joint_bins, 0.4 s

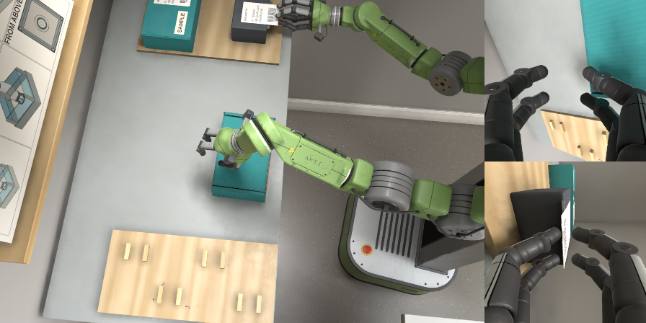R joints 30 -10 43 58 90 -44 -69, 674 -365 91, 99 12 -12, 11 1 99, 12, tips 18 -12 147, 18 16 146, -18 15 147, -18 -15 147. L joints -3 23 61 30 34 -102 28, 734 153 175, 48 -6 -87, -87 11 -49, 40, tips 18 28 147, 18 -28 147, -18 -28 146, -18 28 146. Torso joints 735. Base. Camera 557 551 1287, 9 -33 -94, -97 -25 0

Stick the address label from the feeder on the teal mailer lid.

127 133 124 125 132 130 124 0 128 132 128 128 124 128 128 124 128 128 132 128 128 128 128 128 128 128 128 79 128 128 128 128 128 128 128 128 128 128 128 128 128 128 128 128
